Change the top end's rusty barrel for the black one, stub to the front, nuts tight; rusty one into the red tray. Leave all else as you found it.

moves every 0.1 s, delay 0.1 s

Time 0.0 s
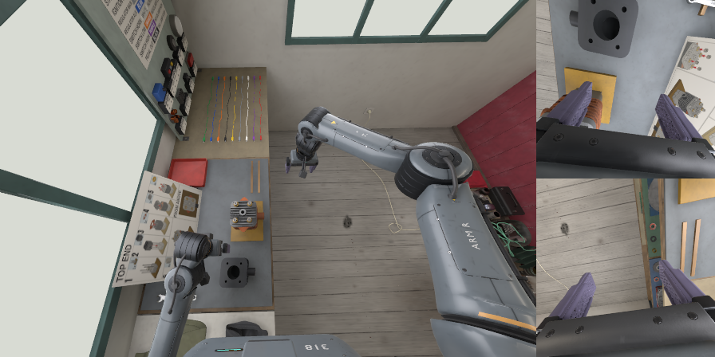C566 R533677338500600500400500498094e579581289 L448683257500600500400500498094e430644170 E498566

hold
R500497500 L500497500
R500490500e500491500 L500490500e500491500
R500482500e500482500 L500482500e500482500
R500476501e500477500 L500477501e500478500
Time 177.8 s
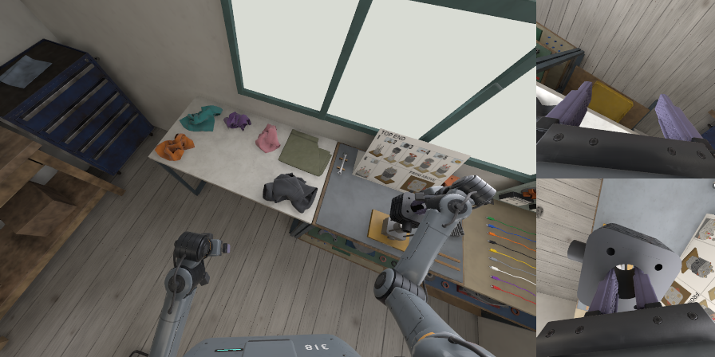C566 R649678293499600500487500599026e593647228 L452685256500600500400500496094e435646168 E498566

R532492481500500499500
R522491489
R511492496
hold
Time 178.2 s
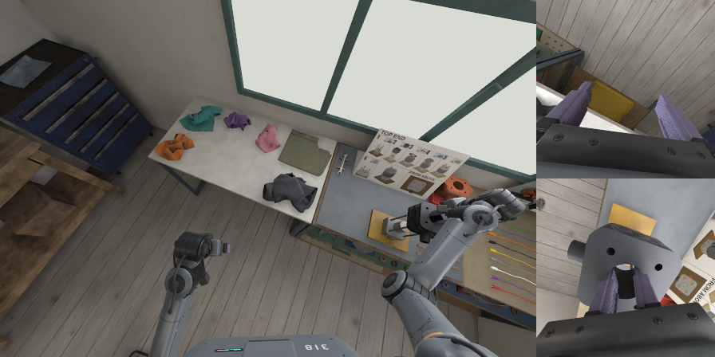C566 R662678284500600499486501599026e597645227 L452685256500600500400500496094e435646168 E498566

hold
hold
hold
hold
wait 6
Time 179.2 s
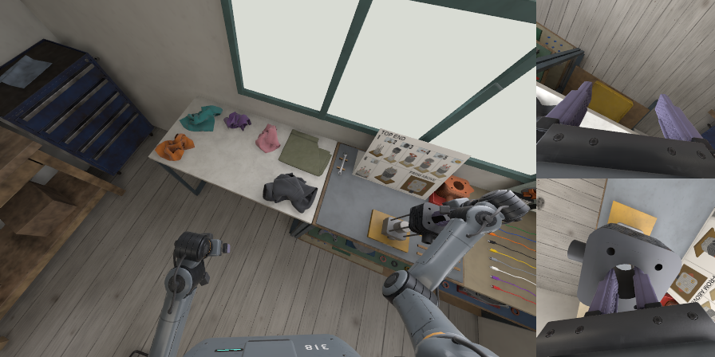C566 R663677284500600500487500599026e598645227 L452685256500600500400500496094e435646168 E498566

hold
R502499501
R502504502
R502505502
R502502501
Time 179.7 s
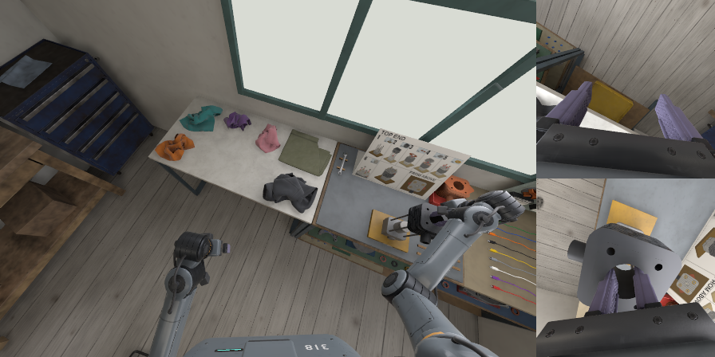C566 R664680284500600500487500599026e597645228 L452685256500600500400500496094e435646168 E498566

R502500501
R501500501
R501498501
hold
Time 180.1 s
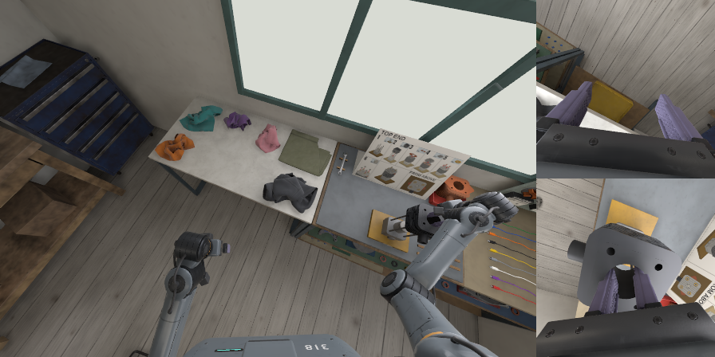C566 R664683284500600500487500599026e597645228 L452685256500600500400500496094e435646168 E498566

hold
hold
hold
R502502501
R502511501
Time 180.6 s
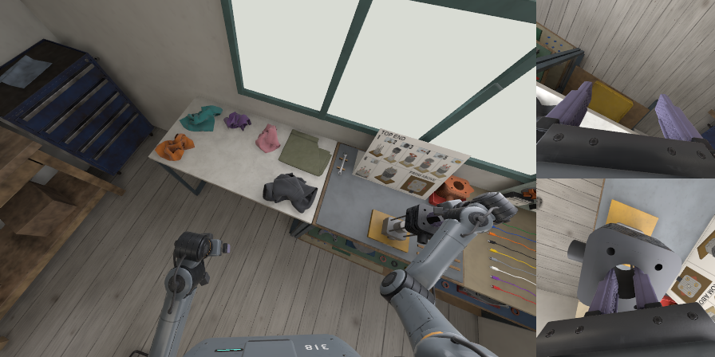C566 R664684285500600500487500599026e596645228 L452685256500600500400500496094e435646168 E498566

R500518500
R501523501
R502521501
R502520501
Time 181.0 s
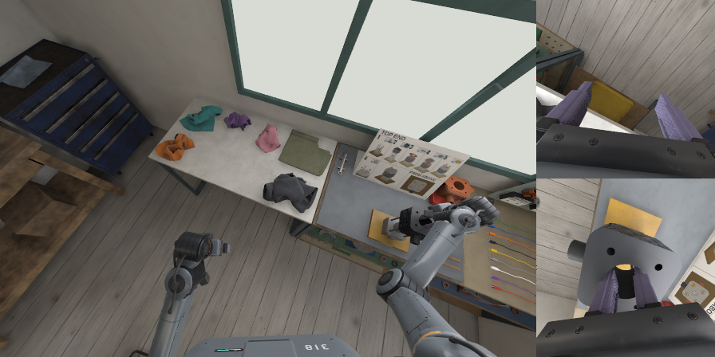C566 R664695285500600500487500599026e594646228 L452685256500600500400500496094e435646168 E498566

R501520501
R501520501
R502520500
R501519501
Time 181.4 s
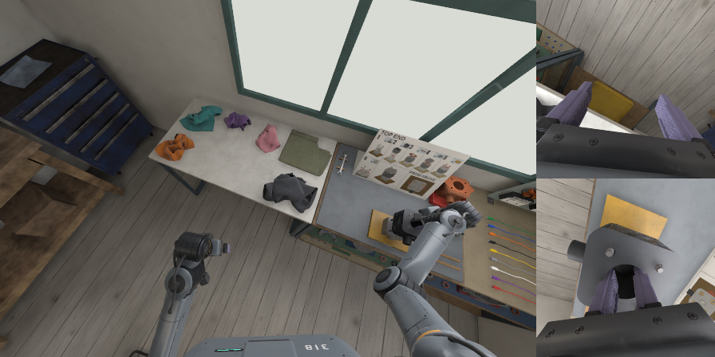C566 R664707284500600500487500599026e593646230 L452685256500600500400500496094e435646168 E498566

R501513501
R502506501
R502503501
R502502501
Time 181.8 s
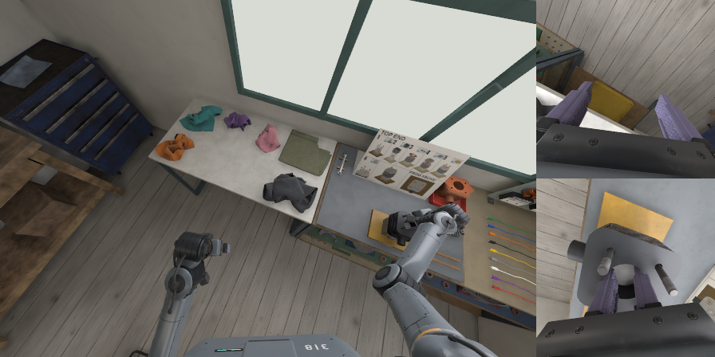C566 R663715284500600500487500599026e592646231 L452685256500600500400500496094e435646168 E498566

hold
hold
R502496500500500500500
hold
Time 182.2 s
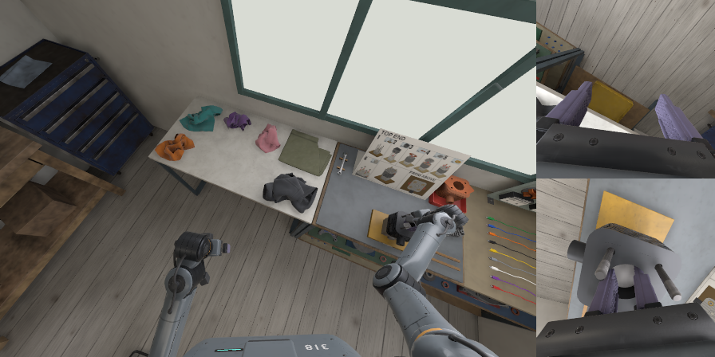C566 R664716285500600500486500599026e592646232 L452685256500600500400500496094e435646168 E498566

R501496501
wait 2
R501496501500500500490
R501496501500500500490
R501496501500500500490
hold
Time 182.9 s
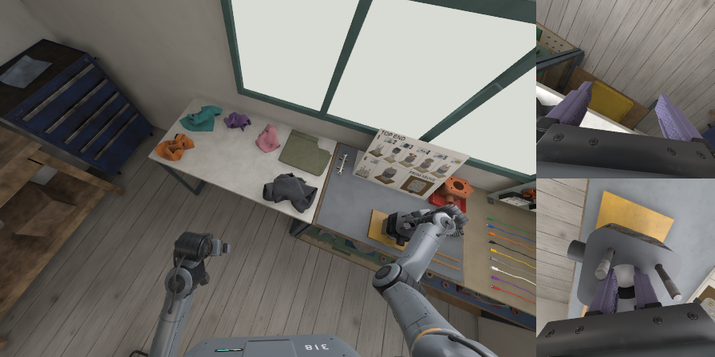C566 R664716285500600500486500599026e592646232 L452685256500600500400500496094e435646168 E498566

R499500499499500500496
hold
hold
R500501499
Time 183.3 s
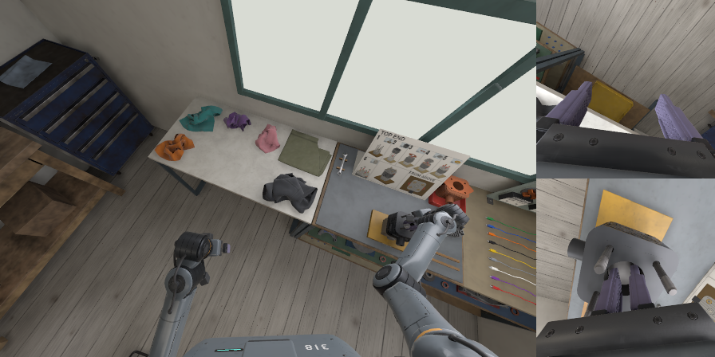C566 R664715285501600500486500599016e592646231 L452685256500600500400500496094e435646168 E498566

hold
hold
hold
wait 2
R500491500
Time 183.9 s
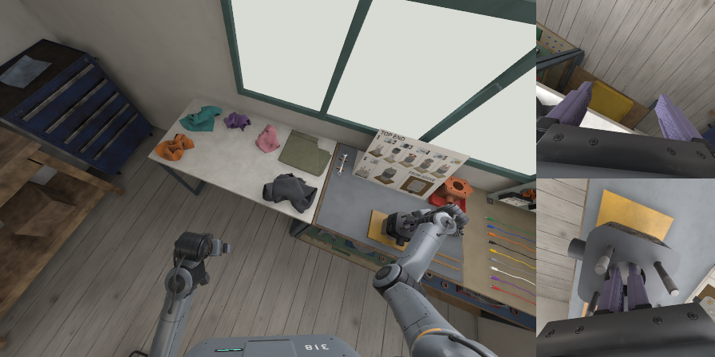C566 R664715285500600500486500599012e592646231 L452685256500600500400500496094e435646168 E498566

R500482500
R500473500
R500468500
R500467498500498501500
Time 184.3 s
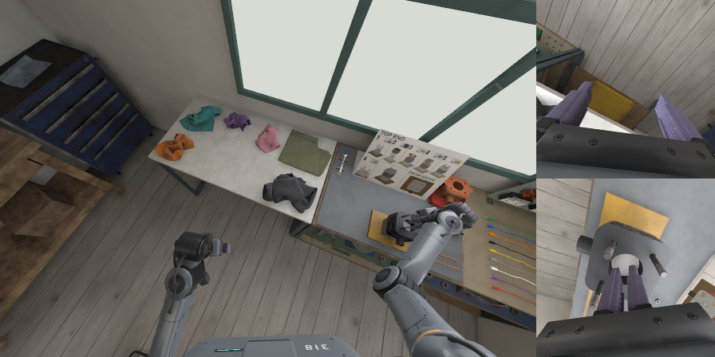C566 R664706284501600500486500599012e592646230 L452685256500600500400500496094e435646168 E498566

R500469493500495501500
R499475483500489500500
R498482475500484500500
R498489477500485500500
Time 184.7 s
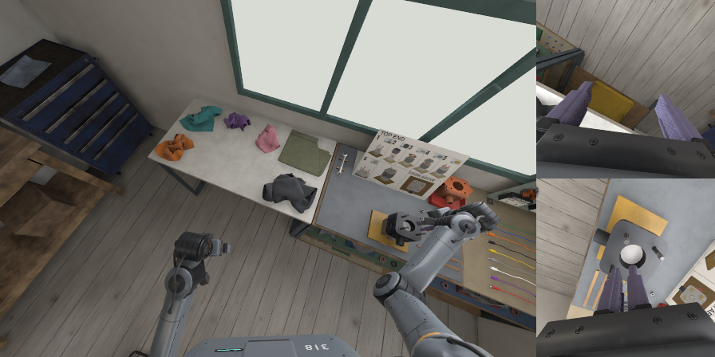C566 R664694279501600500475500597012e592647226 L452685256500600500400500496094e435646168 E498566

R499494485500490500500
R499497493499495501500
hold
R500500501500500500500
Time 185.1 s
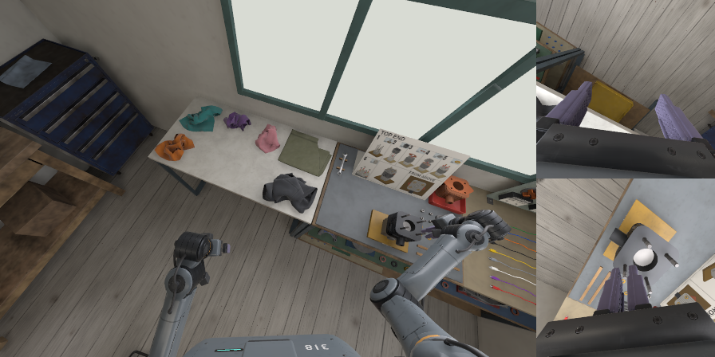C566 R663691274500600500462500593012e590649222 L452685256500600500400500496094e435646168 E498566

hold
R500500500
B498498501
B496495504
B493492506
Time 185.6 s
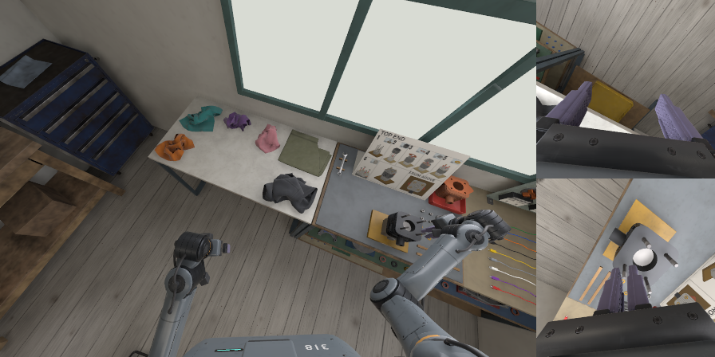C566 R663691274500600500462500593012e590649222 L452685256500600500400500496094e435646168 E498566

B490489509
B487486511
B484482514
B481479516
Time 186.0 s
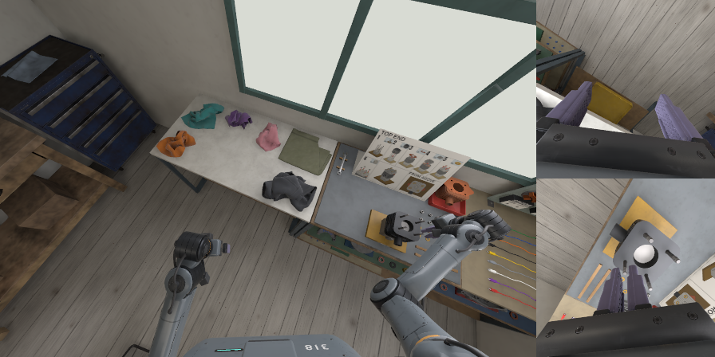C567 R665689271500600500462500593012e592647220 L453683253500600500400500496094e437644166 E498566

B479476519
B477473521
B474470523
B471467525
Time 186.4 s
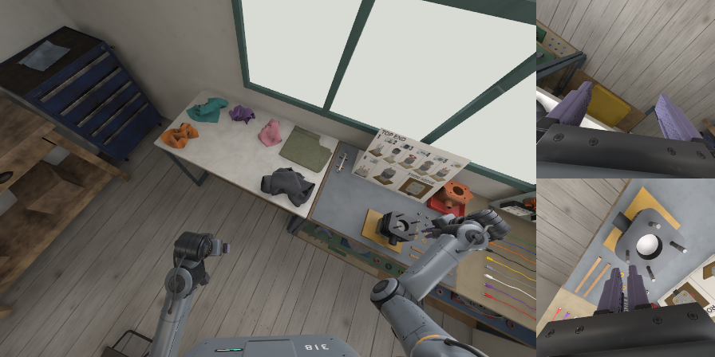C566 R663688274500600500462500593012e590646222 L451682255500600500400500496094e435643168 E498566

B469465528
B467462530
B465460531
B463457533
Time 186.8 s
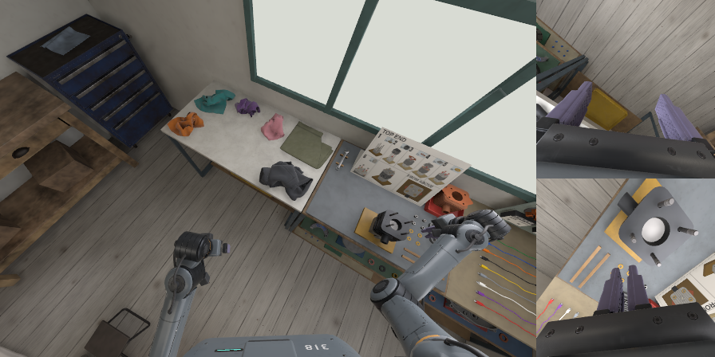C566 R663689271500600500463500593012e589647220 L451683255500600500400500497094e434644168 E498566

B462455534
B460453536
B459451538
B457450539
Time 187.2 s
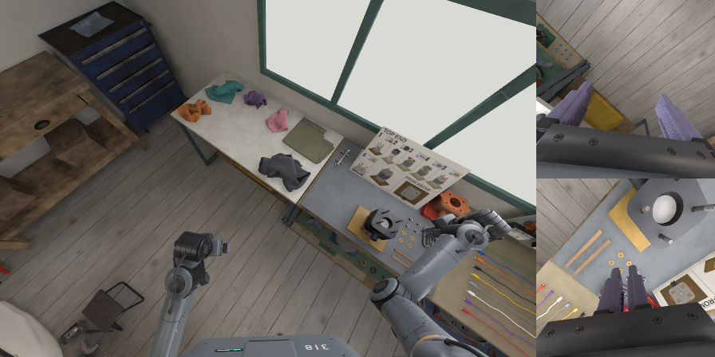C566 R661694272500600500462500593012e588651221 L450687255500600500400500496094e433649167 E498566

B456448540
B455447541
B454445542
B453445542
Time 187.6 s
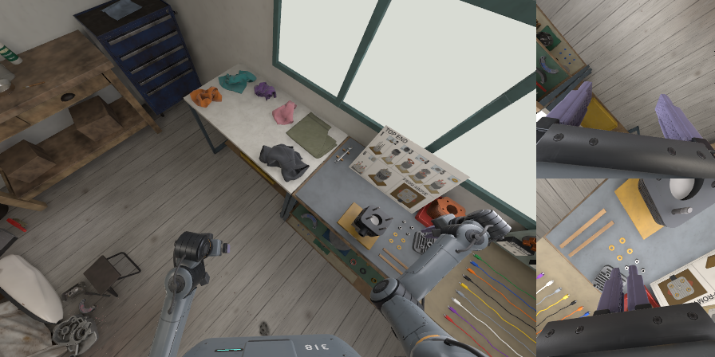C567 R663688275500600500461500592012e590646223 L451682255500600500400500495094e436643167 E498566

B453444543
B452443543
B452443544
B452443544
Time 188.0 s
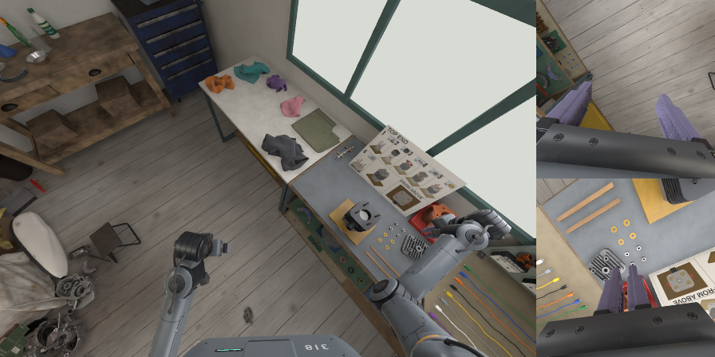C566 R662690278500600500459500591012e590648223 L451684252500600500400500493094e437645164 E498566

B452443544
B452443543
B453444543
B453445542
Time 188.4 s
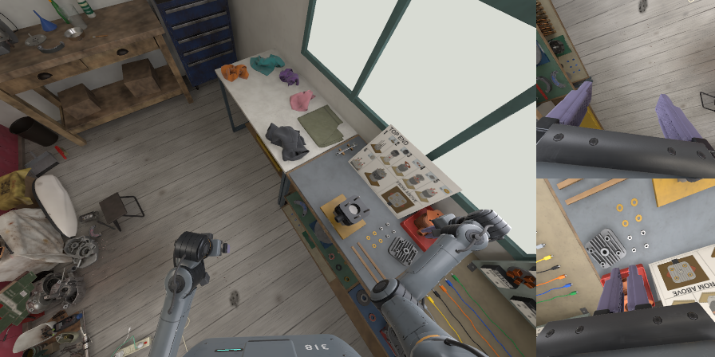C566 R661688271500600500462500592012e588646219 L450682252500600500400500495094e434643164 E498566

B454446542
B455446541
B456447540
B457449539
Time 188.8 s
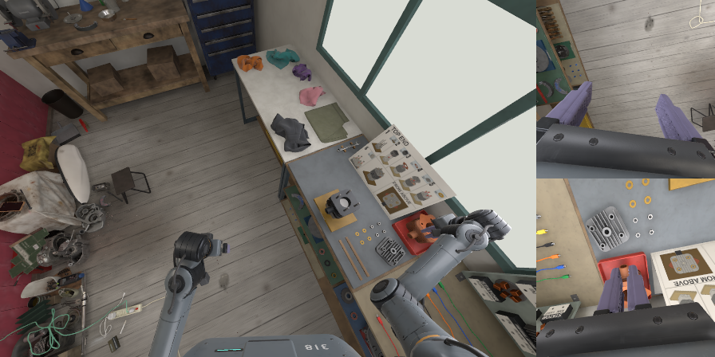C566 R662689271500600500462500592012e589646219 L451682252500600500400500495094e435644164 E498566

B458451538
B459453537
B461455535
B463457533
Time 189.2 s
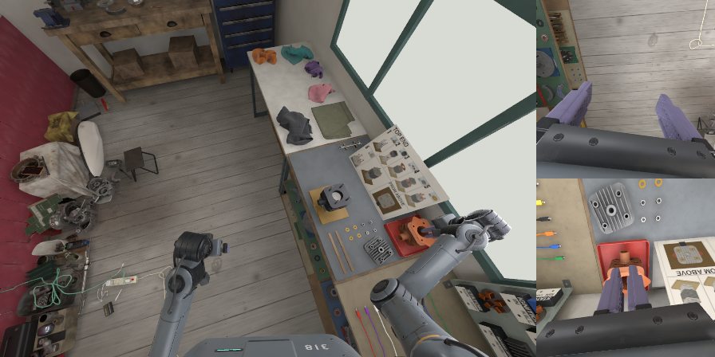C566 R663688275500600500462500593012e590646223 L451682257500600500400500496094e435643169 E498566

B465459531
B467462530
B469465528
B471467526
